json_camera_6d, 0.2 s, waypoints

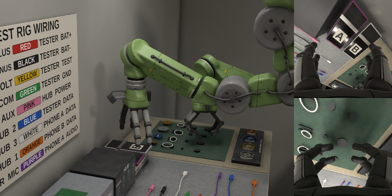R 208 135 1542, -3 97 24, 99 0 11, 41, tips 18 -29 130, 18 29 130, -18 29 131, -18 -29 131. L -38 111 1304, -3 96 29, -37 -28 89, 126, tips 18 74 147, 18 -74 147, -18 -74 147, -18 74 147. Base. Camera 1412, 2 -96 -29
{"right": {"position": [0.208, 0.135, 1.542], "rotation": [-0.103, -0.237, 0.966, 0.994, 0.002, 0.106], "gripper": 0.041, "thumb": [0.018, -0.029, 0.130], "index": [0.018, 0.029, 0.130], "middle": [-0.018, 0.029, 0.131], "ring": [-0.018, -0.029, 0.131]}, "left": {"position": [-0.038, 0.111, 1.304], "rotation": [-0.928, 0.086, -0.362, -0.371, -0.280, 0.885], "gripper": 0.126, "thumb": [0.018, 0.074, 0.147], "index": [0.018, -0.074, 0.147], "middle": [-0.018, -0.074, 0.147], "ring": [-0.018, 0.074, 0.147]}, "base": [0.000, 0.000, 0.000]}

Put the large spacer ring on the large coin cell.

{"right": {"position": [0.125, 0.149, 1.512], "rotation": [-0.246, -0.261, 0.933, 0.969, -0.043, 0.244], "gripper": 0.042, "thumb": [0.018, -0.029, 0.130], "index": [0.018, 0.029, 0.130], "middle": [-0.018, 0.029, 0.131], "ring": [-0.018, -0.029, 0.131]}, "left": {"position": [-0.038, 0.111, 1.304], "rotation": [-0.932, 0.086, -0.352, -0.361, -0.273, 0.892], "gripper": 0.126, "thumb": [0.018, 0.074, 0.147], "index": [0.018, -0.074, 0.147], "middle": [-0.018, -0.074, 0.147], "ring": [-0.018, 0.074, 0.147]}, "base": [0.000, 0.000, 0.000]}
